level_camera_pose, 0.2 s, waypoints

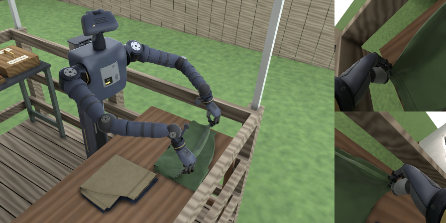R 108 1115 1061, -15 98 9, 83 17 -53, 0, tips 12 53 118, 23 55 125, 4 60 127, -12 51 122, -27 52 109. L 275 1146 1455, -15 98 9, -83 -18 53, 0, tips 15 -53 119, 22 -61 126, 3 -56 126, -12 -51 122, -28 -53 109. Base. Camera 1224, 1 59 81, 100 -2 0
R527779515485598509583517447000t500500500i500500500m500500500r500500500l500500500 L569786614485598509417482553000t500500500i500500500m500500500r500500500l500500500 B500500500

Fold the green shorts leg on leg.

R528782514485598510583518447000t508524484i497478490m501483492r500499500 L569788613486599509417484553000t506475484i498528487m501512493r500498500l500498500 B499500500
